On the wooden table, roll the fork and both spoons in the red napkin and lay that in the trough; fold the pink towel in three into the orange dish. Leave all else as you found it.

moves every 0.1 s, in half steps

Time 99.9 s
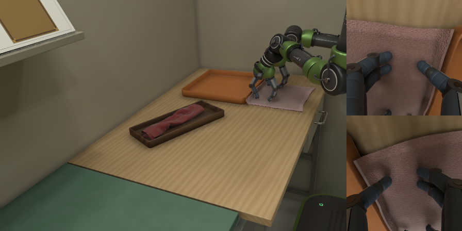C525 R605644617500600500577500437040t500471645i512528646m488528646e697593569 L584644583500600500415500553040t500530645i512472646m488472647e620595490

R501514498 L501514498
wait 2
Rm500501500
Li500499500
Rt500504500i500495500m500495500 L501502498t500495500i500504500m500505500
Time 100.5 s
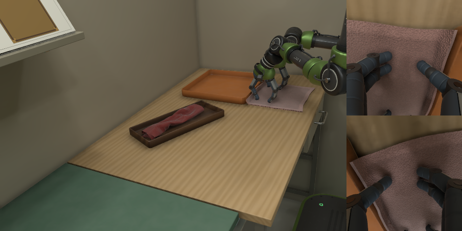C525 R605646617500600500577500437040t500471645i512528646m488528646e697593569 L584646583500600500415500553040t500529645i512472646m488472646e620595490

Rm500496500
Rt500504500m500496500 L501504498i500504500m500505500
R501502498t500504500i500496500m500496500 Lt500495500i500504500m500505500
Rt500504500i500496500m500496500 Li500504500m500505500
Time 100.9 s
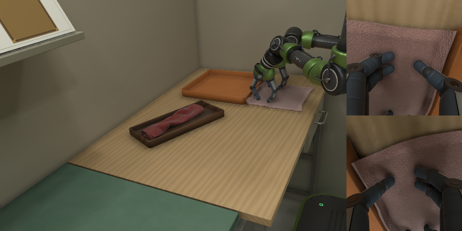C525 R605646617500600500577500437031t500476645i512523646m488524646e697593569 L584646583500600500415500553030t500524645i512476646m488477646e620595490

Rt500504500i500496500m500496500 L501504498t500496500i500504500m500505500
Rt500504500i500496500m500496500 Lt500496500i500504500m500505500
Rt500504500i500496500m500496500 Lt500496500i500504500m500505500
Rt500504500i500496500m500496500 L500506497t500496500i500504500m500505500
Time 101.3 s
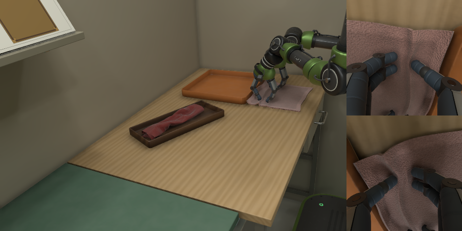C525 R605646617500600500577500437021t500481645i512519646m488519646e697593569 L584646583500600500415500553020t500519645i512481646m488482646e620595490

Rt500504500i500496500m500496500 Lt500496500i500504500m500505500
R500502500t500504500i500496500m500496500 L500504497t500496500i500504500m500505500
Rt500504500i500496500m500496500 Lt500496500m500505500
Rt500504500i500496500m500496500 Lt500496500i500503500m500505500
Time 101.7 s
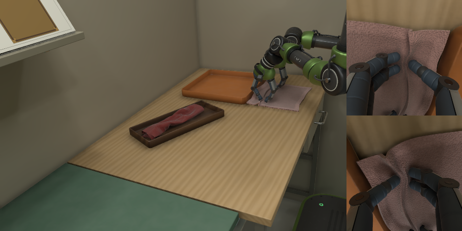C525 R605646617500600500577500437014t500485645i512515646m488515646e697593569 L584646583500600500415500553012t500515645i512485646m488487646e620595490

Rt500504500i500496500m500496500 L501506498t500496500i500503500m500505500
R501504498t500504500i500496500m500496500 Lt500496500i500503501m500505500
Rt500504500i500496500m500496500 Lt500496500i500503501m500505500
R501502498t500504500i500495500m500496500 Lt500496500i500504500m500505500
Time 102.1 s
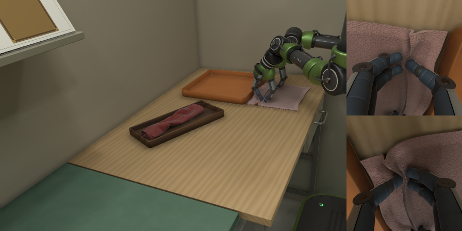C525 R605646617500600500577500437005t500489645i512511647m488511647e697593569 L584646583500600500415500553004t500511645i512489646m488491647e620595490

Rt500504500m500495500 L500504497t500496500i500505500m500506500
Rt500504500i500495500m500495500 Lt500499500i500505500m500501499
Rt500501500i500494500m500494500 Li500505500
Ri500493499m500493499 Lt500500499i500506499
Rt500503499i500497499m500497499 Li500504500
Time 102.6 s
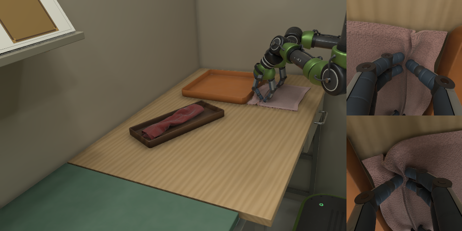C525 R605646617500600500577500437003t500490646i512510648m488509648e697593569 L584646583500600500415500553002t500511646i512491647m488491647e620595490

Rt500513494i500490495m500490495 Lt500489496i500508497m500508497
Rt500522488i500483491m500483491 Lt500480490i500514492m500515493
R500502500t500528483i500478488m500478488 Lt500473485i500520489m500520490
Rt500527484i500479489m500479489
hold
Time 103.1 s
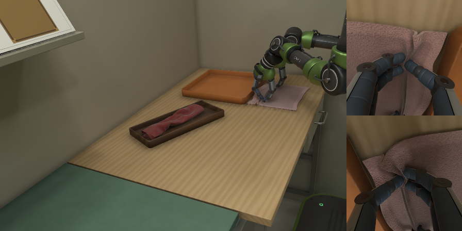C525 R605646617500600500578500437000t500491645i512508647m488507647e697593569 L584646583500600500415500553000t500509645i512493646m488493646e620595490

Lt500476486
L500504497
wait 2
R501480498 L501482498499500502500
R501458498500502500500 L501460498
R500434497 L502434501
R500420497500504500500 L502420501
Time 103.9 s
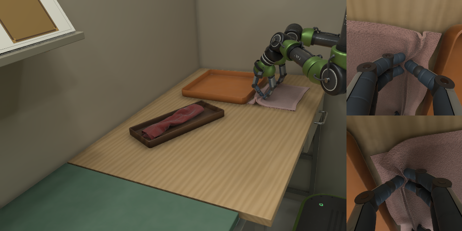C525 R605641617500600500577500436000t500491645i512508647m488507647e697593569 L584641583500600500415500553000t500509644i512493646m488493646e620595491

R501412496501504498500 L504410501
R501406496501506498500 L503404500
R500394497500506500500t500526485 L503394500
R497382500500508500500 L499384502
